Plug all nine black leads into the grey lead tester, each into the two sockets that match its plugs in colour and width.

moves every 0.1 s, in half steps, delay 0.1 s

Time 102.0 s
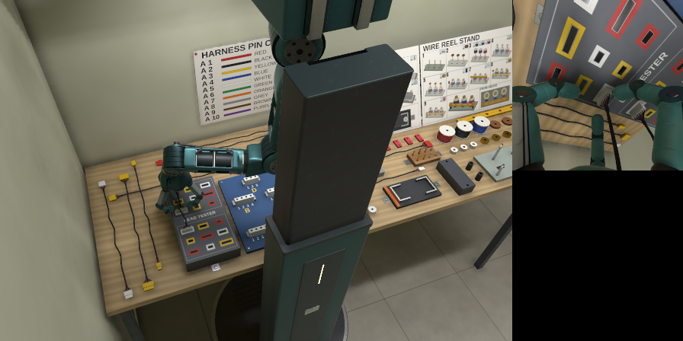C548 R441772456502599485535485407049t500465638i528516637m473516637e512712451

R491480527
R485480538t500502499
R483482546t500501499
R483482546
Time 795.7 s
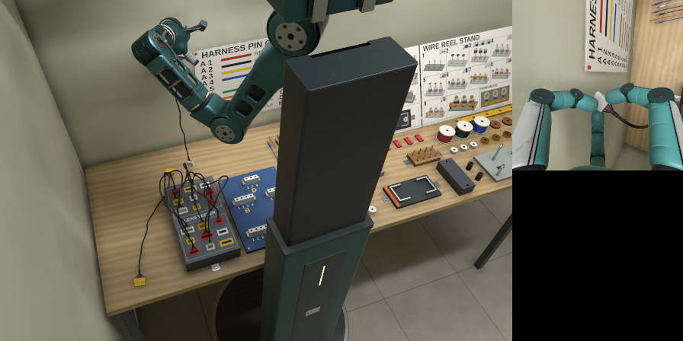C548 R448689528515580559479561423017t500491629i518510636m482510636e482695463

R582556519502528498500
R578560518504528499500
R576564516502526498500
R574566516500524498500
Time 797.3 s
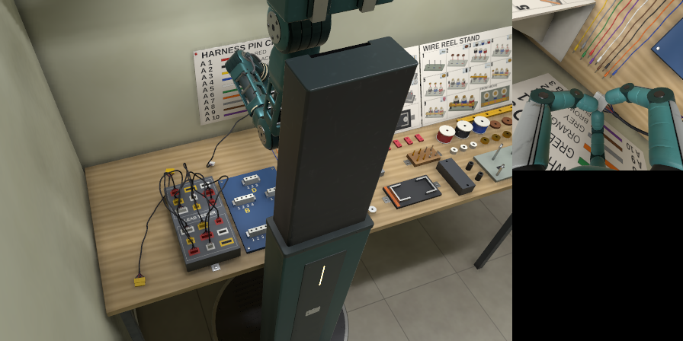C548 R516748538520597510413523456017t500491629i518510636m482510636e512703463

R564542483497518508500
R543526486497512506500
R522512492
hold
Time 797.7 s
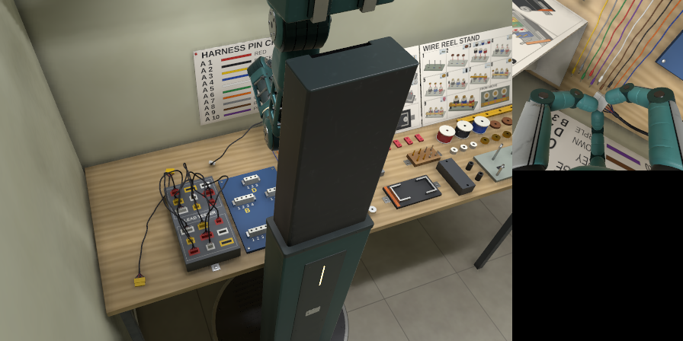C548 R528756535515599505407516467017t500491629i518510636m482510636e515703462

hold
hold
hold
hold
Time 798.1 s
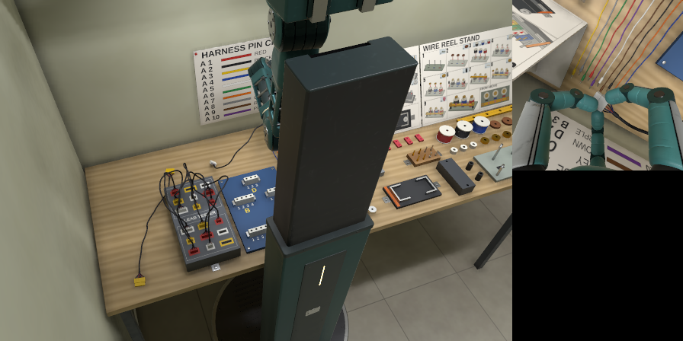C548 R528756535515599505407516467017t500491629i518510636m482510636e515703462

hold
hold
hold
hold
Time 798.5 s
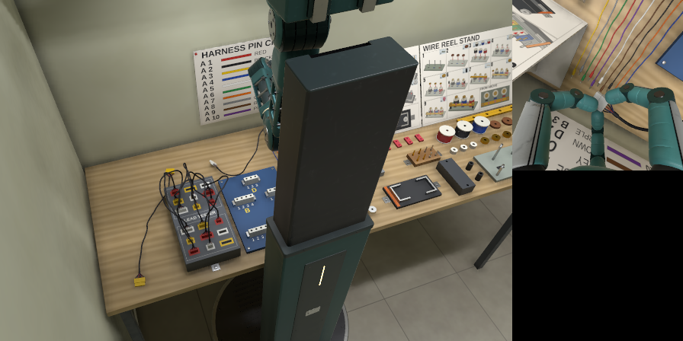C548 R528756535515599505407516467017t500491629i518510636m482510636e515703461

hold
hold
hold
hold
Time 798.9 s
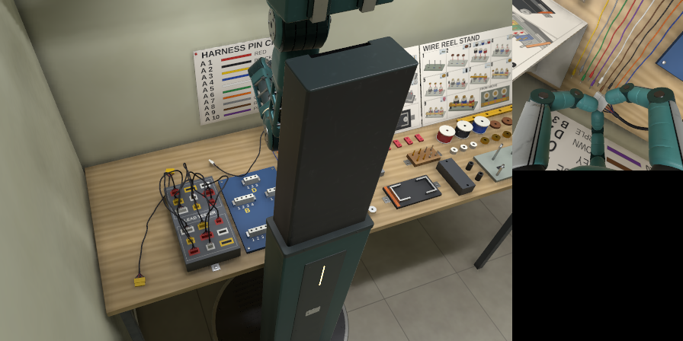C548 R528756535515599505407516467017t500491629i518510636m482510636e515703461

hold
hold
hold
hold
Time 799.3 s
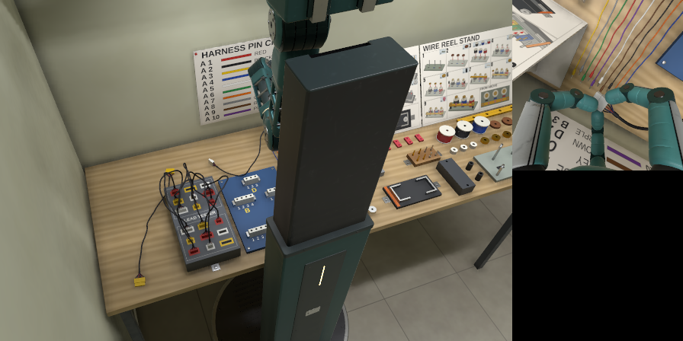C548 R528756535515599505407516467017t500491629i518510636m482510636e515703461

hold
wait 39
R483504483499502504500
R460508462497506506500
R434512449496508509500
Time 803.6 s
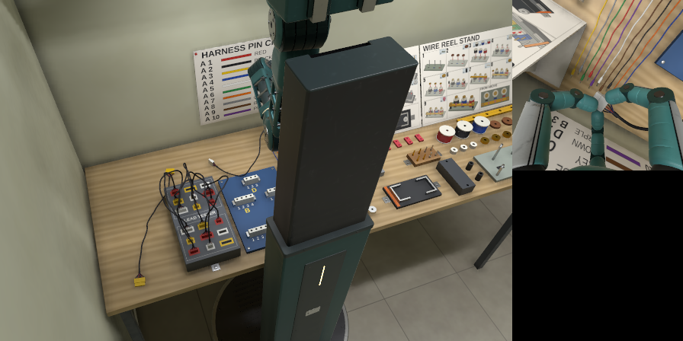C548 R527757534514599505407515467017t500491629i518510636m482510636e515703461

R414514446496508513500
R404516446496508520500
R401516451495510528500
R407516452490510541500
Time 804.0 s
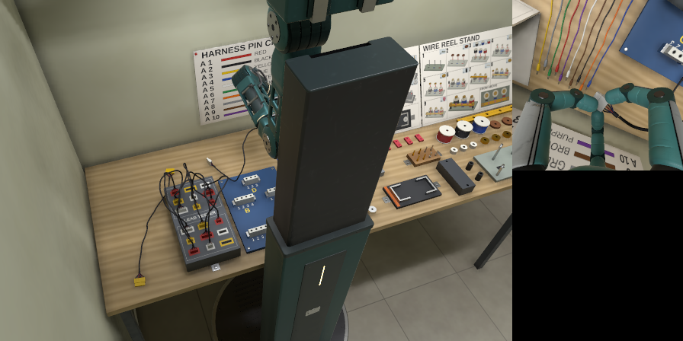C548 R509759523505600502404506473017t500491629i518510636m482510636e515704456

R415514454489510551500
R431512455486510556500
R445510455485510560500
R458510452485512560500
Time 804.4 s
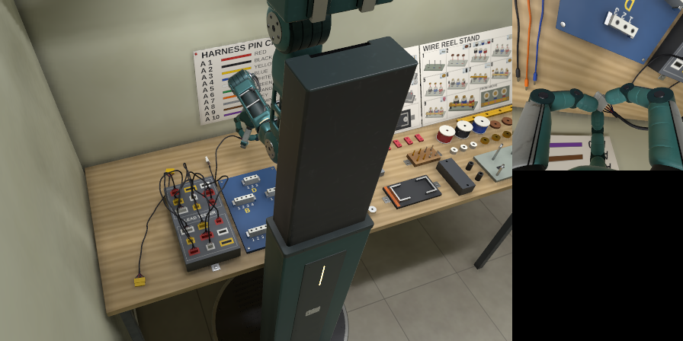C548 R490763512472596496406471481017t500491629i518510636m482510636e517704451

R465510445483514558500
R466512431477516549500
R466516419471516535500
R470518421471516503500
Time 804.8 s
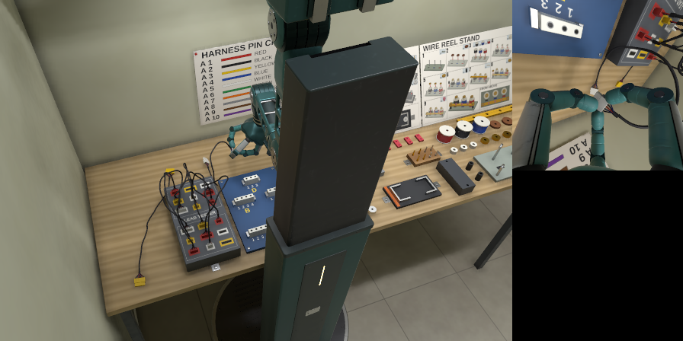C548 R480765499435575489425434497017t500491629i518510636m482510636e519703441

R476518431473514471500
R482516444484514456500
R486516455498514457500
R487514461509514463500
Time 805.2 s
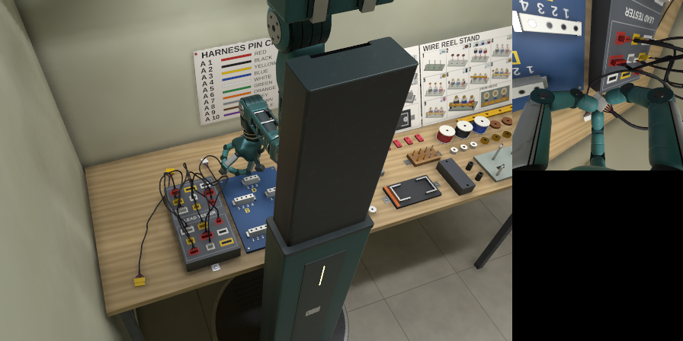C548 R475768484443581483418446517017t500491629i518510636m482510636e523703439

R486512463516516468500
R488510463519516475500
R492508464522518482500t500504499i479488484m521488485
R499502461523520488500
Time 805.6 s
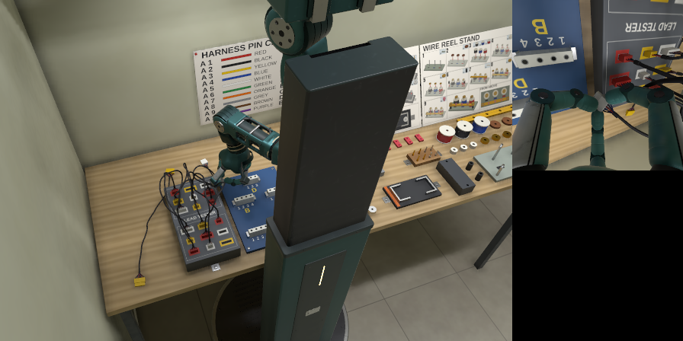C548 R473772476464593498409465523017t500491629i518510636m482510636e529703441

R507498461521522494500
R515492460519524497500t500502500i478487484m523487483
R522488457516526501500t500502500
R526486458513528506500i478487483m524486482
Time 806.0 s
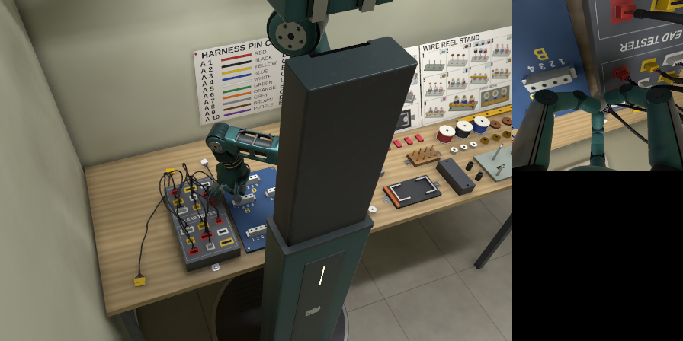C548 R474771468472594519411467532014t500495628i517510637m481511638e537701444

R528486460508530510500t500502500i477487482m524486481
R528486460504532511500m524486481
R528488460502532513500t500500501i478487483m523487482
R526490458498534512500t500499502i479488484m522487484
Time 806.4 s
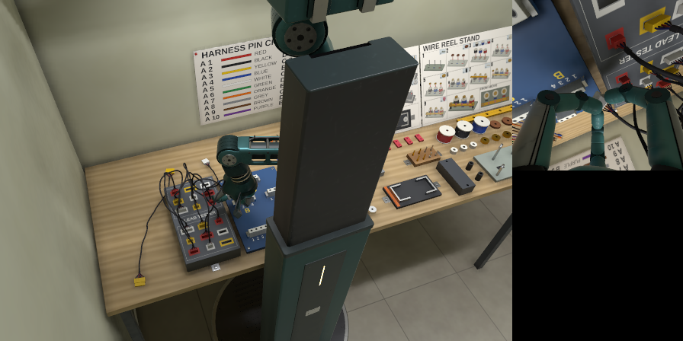C548 R480768459472591532423459548012t500498628i517510638m481511639e547698451

R525492454496534511500t500497502i481489485m520488485
R520494447492534509500t500497502i483490487m519489487
R515498440487536506500t500497502i484491488m517490488
R504502423482538499500i484491489m517490489
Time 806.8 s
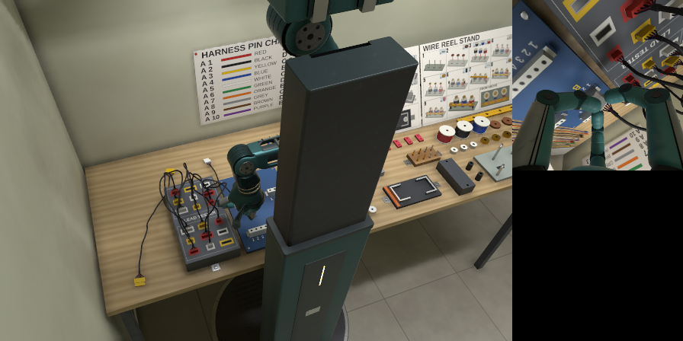C548 R485766449474589537441455567014t500495631i517510639m481511639e550696463

R487506414478540496500m517490488
R456522441488536498500i484491488m518490488
R433536476500528502500t500500499
R444534504506516501500
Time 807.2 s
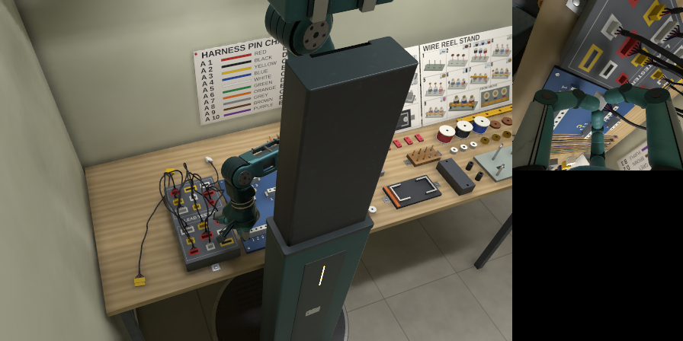C548 R482769434484593533462464585015t500494632i517510639m482511639e540700464

R470524519508506501500t500501499i483490487m518489487
R489512518i482489486m519489486
Rt500502500i481489486m520488486
R500500502500500500500
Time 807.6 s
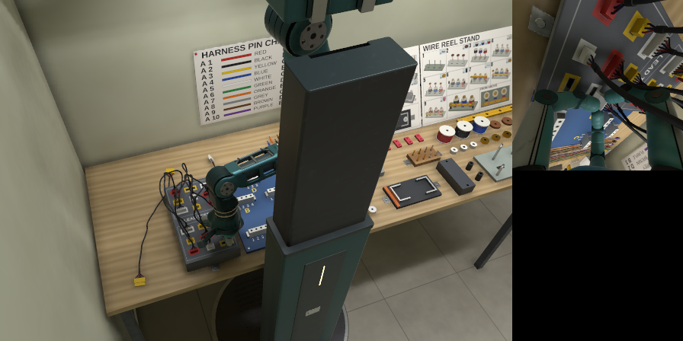C548 R474774436486591538469459586014t500494631i517510639m482511639e534702459

Rt500501500
Ri482489487m519489487
Rt500492506i493496497m508495497
Ri492496496m509495496
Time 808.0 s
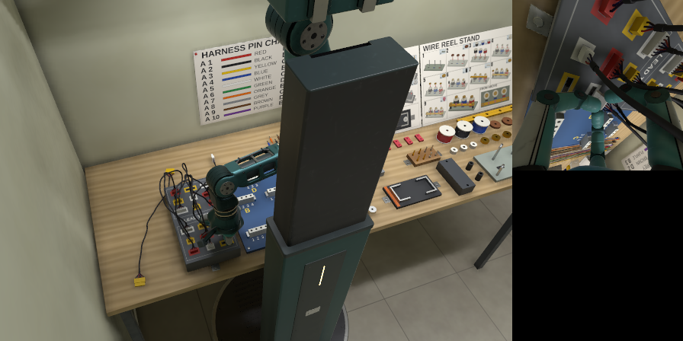C548 R474774436486591538469459586013t500496631i517510639m482511639e534702459

Rt500494504i491495495m511494495
Ri490494494m512493494
Ri488493493m513493493
Ri487493492m514492491
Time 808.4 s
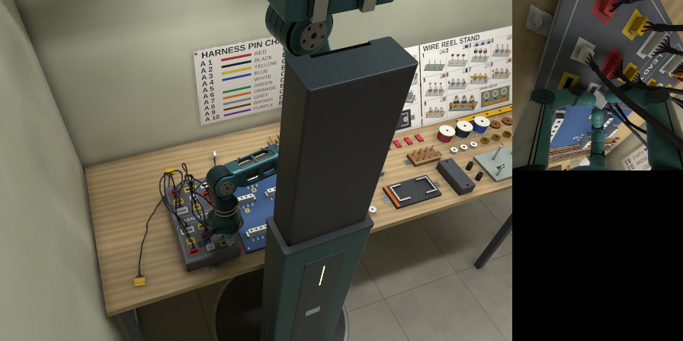C548 R474774436486591538469459586018t500488636i517510640m483510641e534702459

Ri486492491m515492490
Ri485491490m516491489
Ri484490489m517490488
Ri482490487m518490487
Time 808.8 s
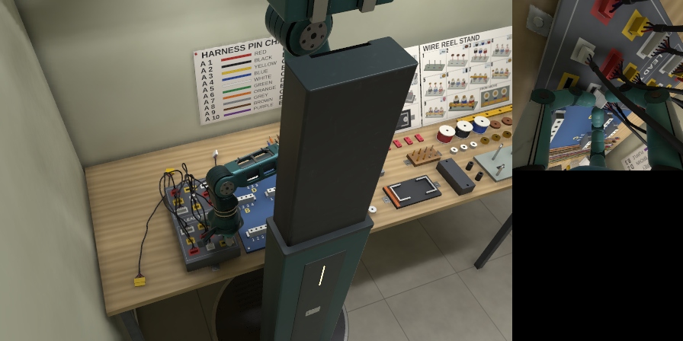C548 R474774436486591538469459586018t500488636i518510641m483510641e534702459

Ri481489486m518489486
Ri480489485m519489484
Ri479488484m520488483
Ri478487483m521488482
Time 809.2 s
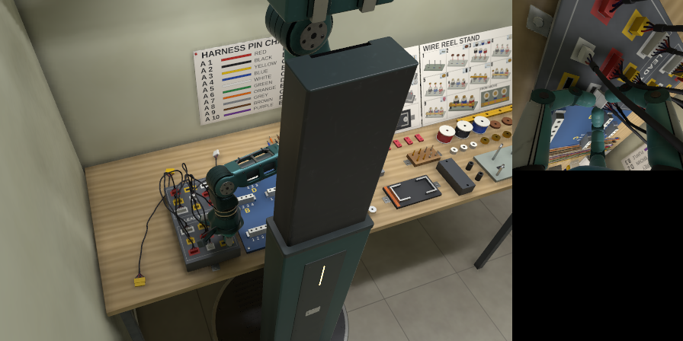C548 R474774436486591538469459586018t500488636i518510640m483510641e534702459

Ri477487481m522487481
Ri476486480m523487480
Ri476486479m524486479
Ri475485478m524486478
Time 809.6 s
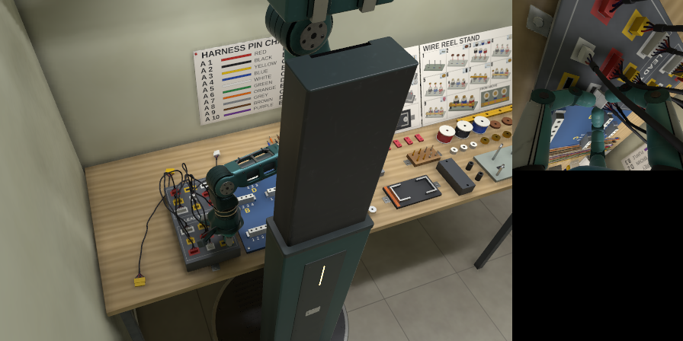C548 R474774436486591538469459586018t500488636i518510640m483510640e534702459

Ri474485477m525486477
Ri473484475m526485475
Ri472484474m526485474
Ri472484473m527484473
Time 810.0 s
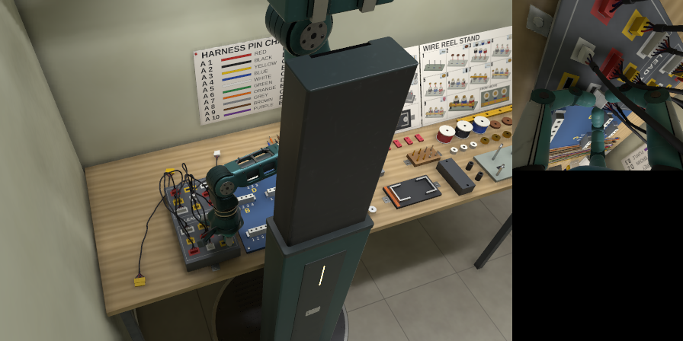C548 R474774436486591538469459586018t500488636i518510640m483510640e534702459

Ri471483472m528484472
Ri471483471m528484471
hold
hold
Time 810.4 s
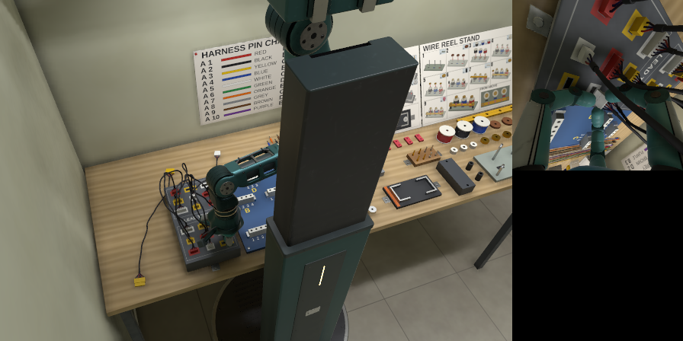C548 R474774436486591538469459586018t500488636i518510640m483510640e534702459

hold
hold
R500500498502500500500
R501502492516498503500
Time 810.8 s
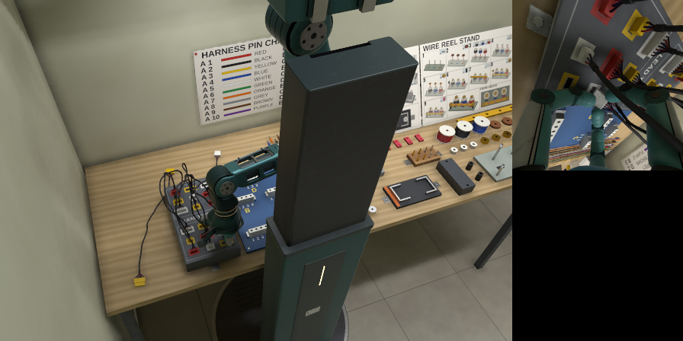C548 R474774436486591538469459586018t500488636i518510640m483510640e534702459

R503504486528496505500
R503506486520498504500
R501508492
R503508496496500497500
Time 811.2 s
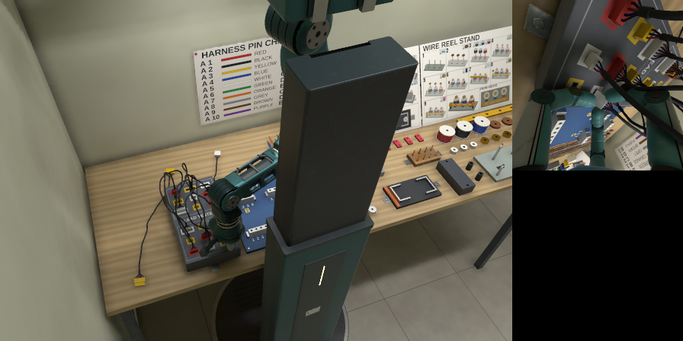C548 R474774434483585550469447579018t500489636i518510640m483510640e529703460

R503506496489500494500t500497501
R503506494485500491500t500497502
R501504494485500493500
R501504494485500493500t500498501
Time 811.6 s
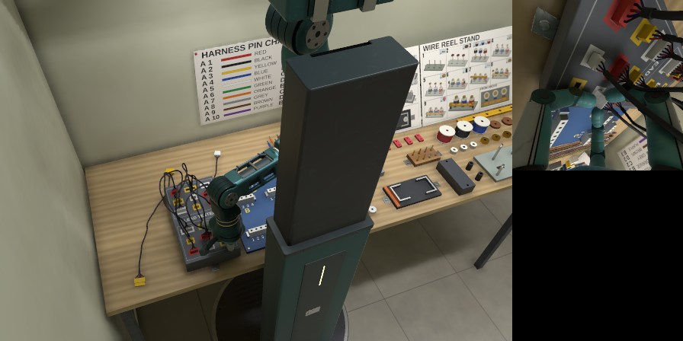C548 R475775434485588545468453582018t500488636i518510640m483510640e530702459

R501504494485500493500t500500499
R501504496491500494500t500501499
R501504496t500501500
hold
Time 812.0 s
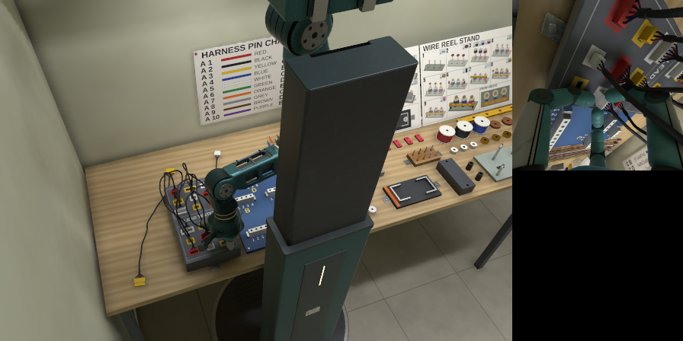C548 R475775433489592536467462586019t500487636i518510640m483510640e532702459

hold
hold
hold
hold
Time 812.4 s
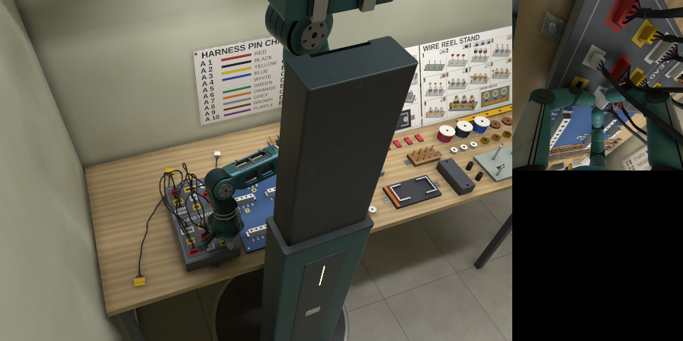C548 R475775433489592537467462586019t500488637i518510640m483510640e532702459

hold
hold
hold
hold
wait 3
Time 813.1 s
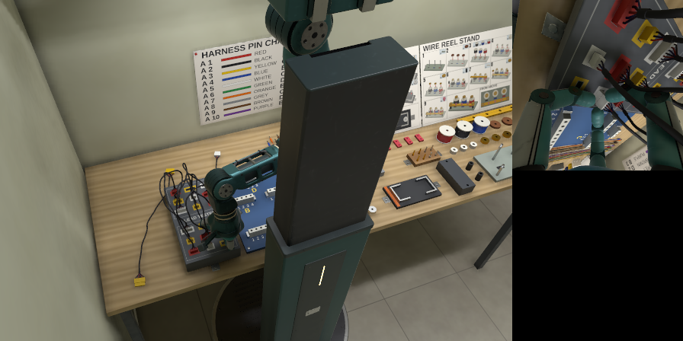C548 R475775433489592537467462586019t500488637i518510640m483510640e532702459

hold
hold
hold
hold
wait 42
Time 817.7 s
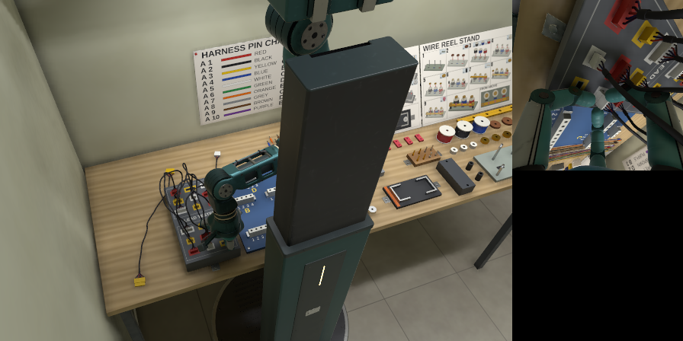C548 R475775433489592536467462586019t500488637i518510640m483510640e532702459

hold
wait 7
R500502498504500501500
R500500500510500502500
R500498502512498502500
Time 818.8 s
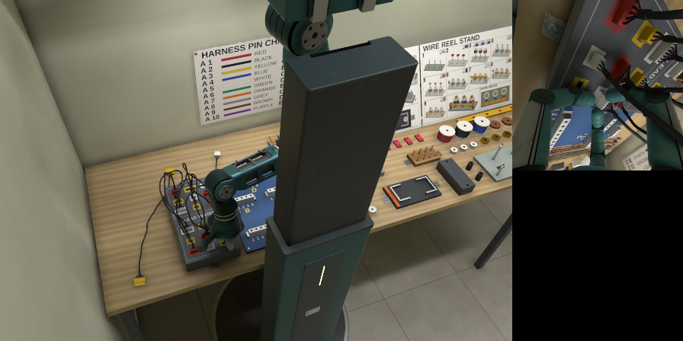C548 R475775433488591539468460586019t500488637i518510640m483510640e532702459

R497496504514500503500
R498498502512500502500
R500500502509500504500
R500500502
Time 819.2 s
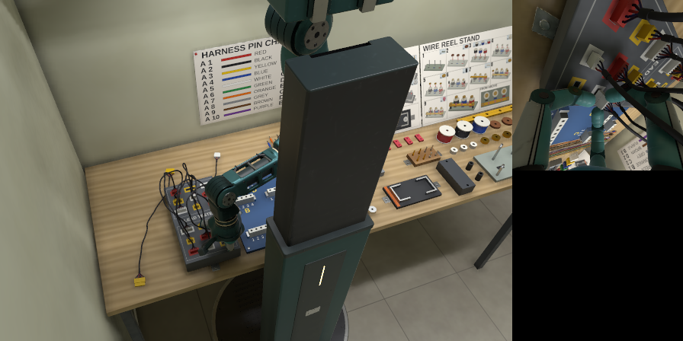C548 R475774434486587547468451581019t500488637i518510640m483510640e529703459

hold
hold
R500502498500498498500
R500504498503496496500
R500506500
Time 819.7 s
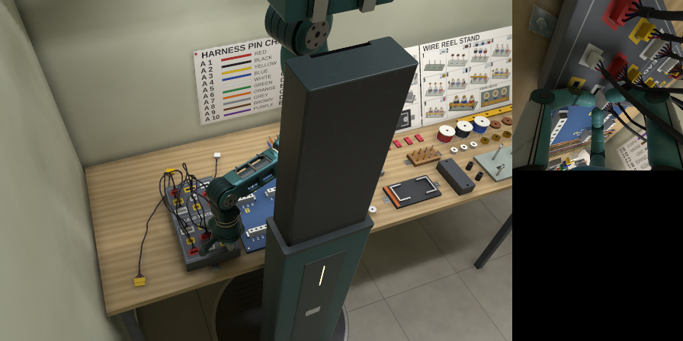C548 R475774434486587548468450581019t500488637i518510640m483510640e529703459

R500510500500500498500
R500510500495502495500
R500508498491502494500t500498501
R501506494485502493500
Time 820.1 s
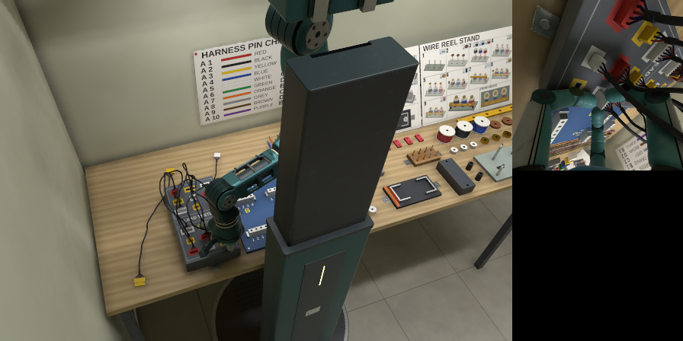C548 R475775434487587547467452581018t500489636i518510640m483510640e529703459

R502504490479504490500
R504504491478504488500
R503502492477504490500
R503502494477502490500
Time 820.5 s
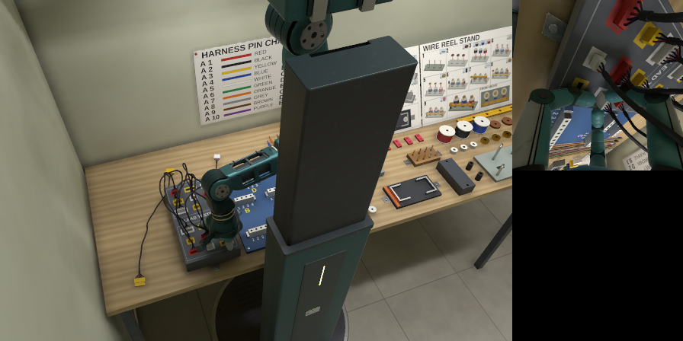C548 R475775433493593535467465588019t500487636i518510640m483510640e531702457

R503504494479502492500
hold
R501504496496500497500
hold
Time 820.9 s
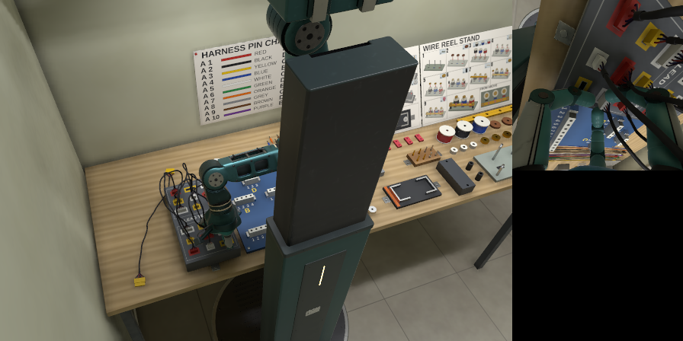C548 R475775432497597522467478592019t500487636i518510640m483510640e532702455

R501504496498500498500
hold
R502504498498500500500
R502506500499500506500
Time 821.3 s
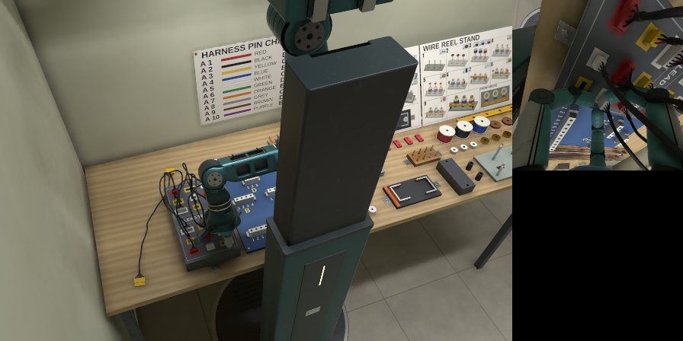C548 R475775432498598522467479592019t500487636i518510640m483510640e532702455

R502506500498500512500
R502508500498500510500
R500510500
R500512500
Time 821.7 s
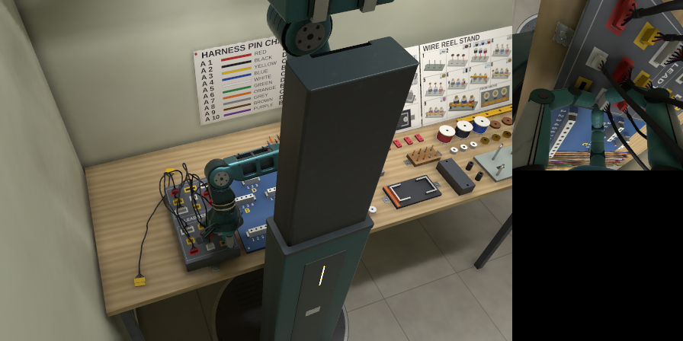C548 R475775432491597521468477592019t500487636i518510640m483510639e535702456

R500514500
R500516500
R500516500
R500514502
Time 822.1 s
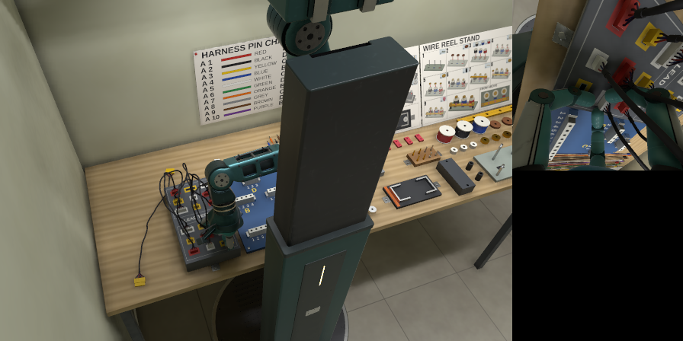C548 R475776432491597521469477592019t500487637i517510639m482510639e535702456

R500516502
R500518500
R500518500
R500518500
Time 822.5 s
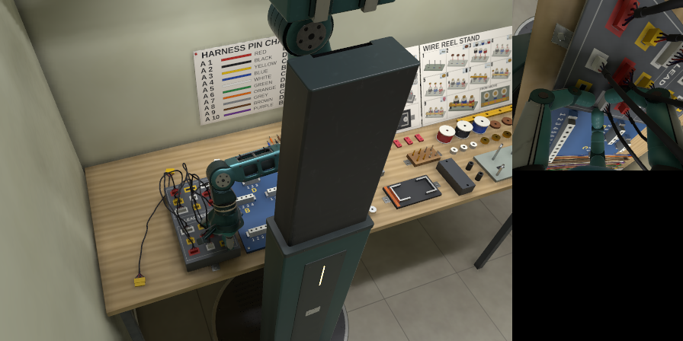C548 R475777432490597521469477592019t500487637i517510639m482510639e536702457

hold
hold
R500516500497498493500t500492500i478487475m523487475
R500516500495498493500t500487500i483490477m518490477
R500514500493498493500t500488500i485491479m516491479
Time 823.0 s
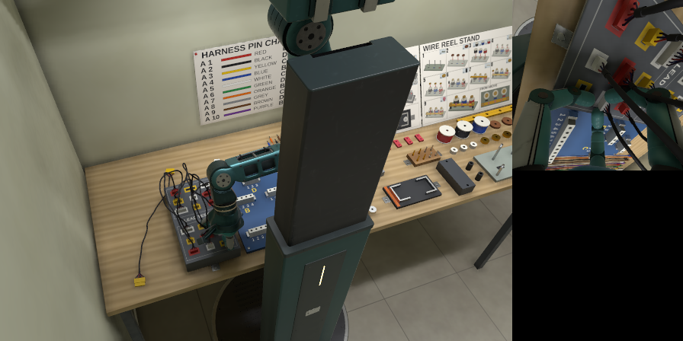C548 R475777432490597520469477592021t500485637i517510638m482510638e536702457

R500510500491498492500t500490502i486492482m515491482
R500508500489500492500t500491503i486492486m515491484
R500506498491500494500t500492503i487492488m515492485
Rt500493503i488493490m514492486
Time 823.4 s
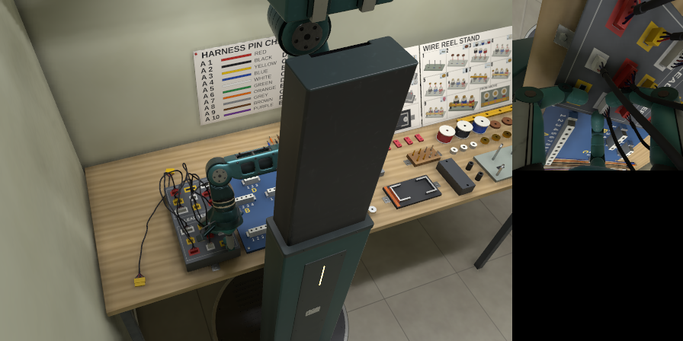C548 R475778432492599513468485594028t500476634i518510631m481511634e536702454

R500506498499498496500t500494503i488493492m514492487
Ri489494494m513492489
Rt500495504i490494496
Ri491495497m512493490
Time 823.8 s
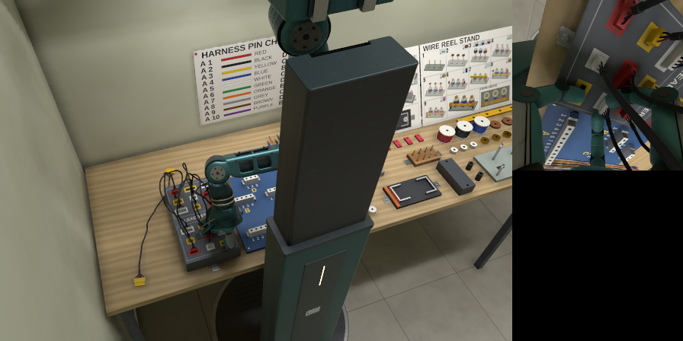C548 R475778432493599510468488594030t500473635i518510630m481511633e536702454

Ri492495498m512493491
Rt500496504i493496499m511494492
Ri494496500m510494493
Ri495497501
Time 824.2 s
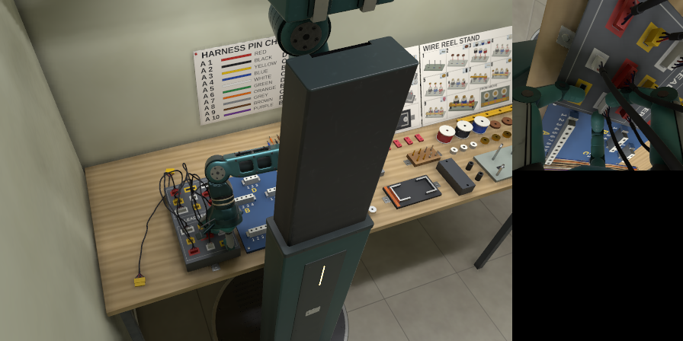C548 R475777432493599510468488594030t500473636i518510632m481511633e536702454

Ri496497501m509495494
Ri497498502m508495495
Ri498499502m507496495
Ri499499502m507496496
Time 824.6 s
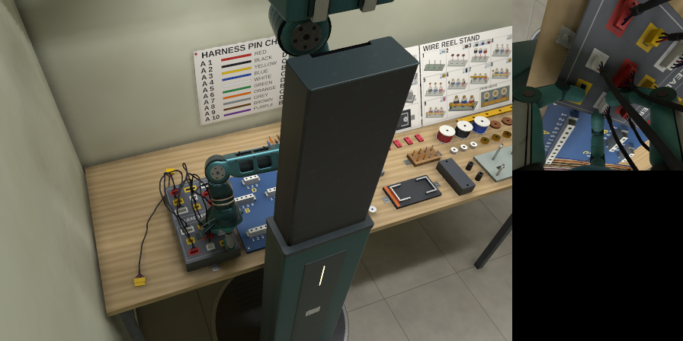C548 R475777432493599511468488594030t500473637i518510634m481511634e536702454

Ri500500503m506497497
Rt500497502i501501503m505497497
Ri502501504m504498498
Ri503502504m503498499
Ri504503504m502499499
Ri505503505m501499500
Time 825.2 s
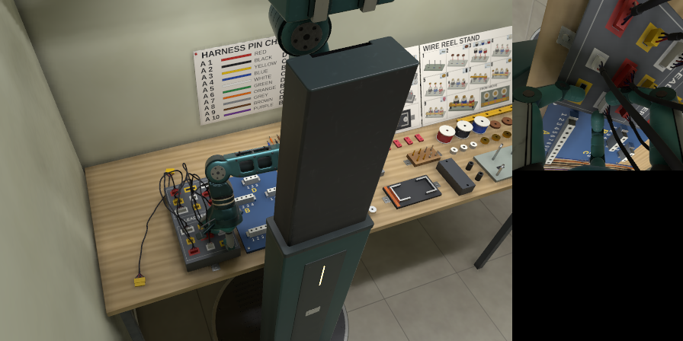C548 R475777432493599511468487594030t500473637i518510634m481511634e536702454

R500510498501500496500i506504505
Ri508504505m500500501
Rt500498501i508505505m499501501
Ri509505505m498501501
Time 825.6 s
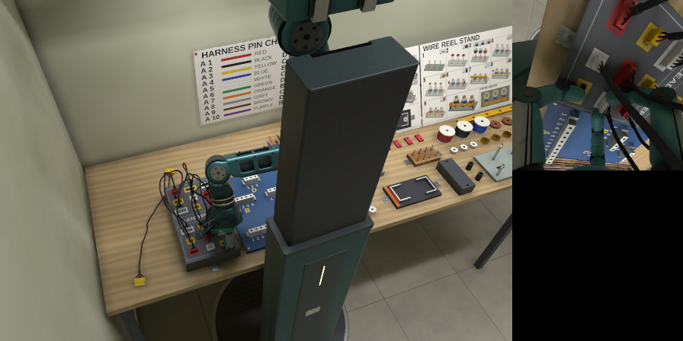C548 R475777432493599511468487594030t500473637i518511635m481511635e536702454

Ri510506505m497502501
Ri511506505m497502501
R496506499502500498500i511506505
R496486499512500502500i511506505m498501501
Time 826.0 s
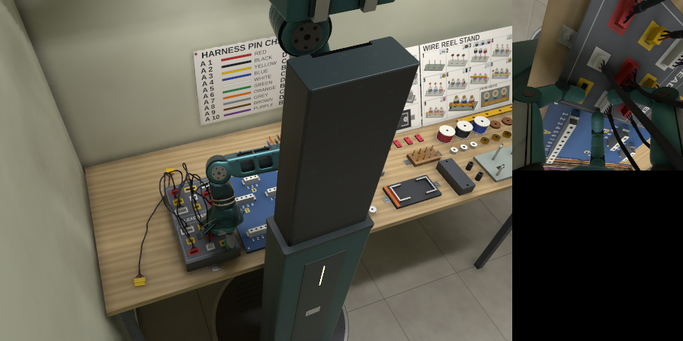C548 R476777432493599511468487594034t500473637i520512635m478513636e536702454

R497464495519500506500i510506505
R513466484515500505500t500501500i503501501
R533480476t500502498i495497497
R551486475i493496496
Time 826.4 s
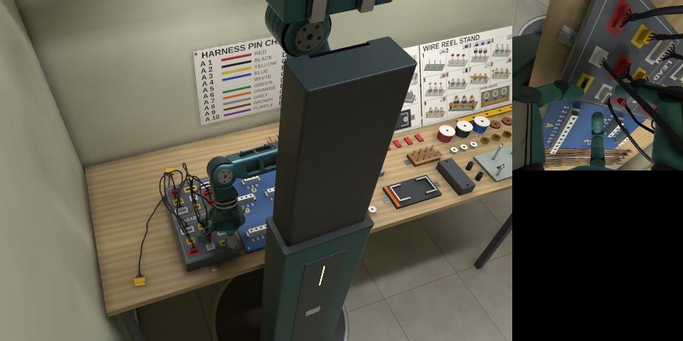C548 R477771430490597521469477592043t500472638i530517640m477513636e538701458

R566484482t500501499i493496496
R577480502i497498499
R576480520
R547486519
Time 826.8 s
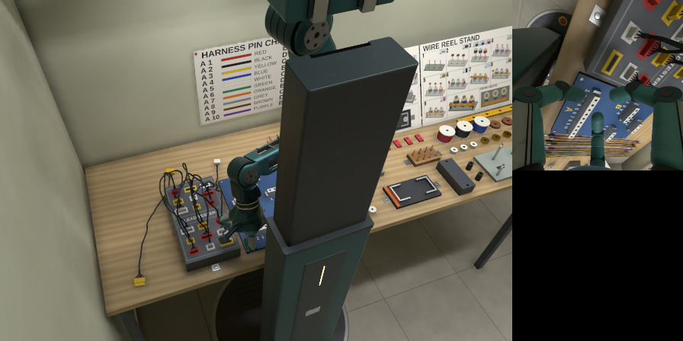C548 R492767428490597522469476592037t500473636i523513636m477513636e543698469

R517496507
hold
hold
hold
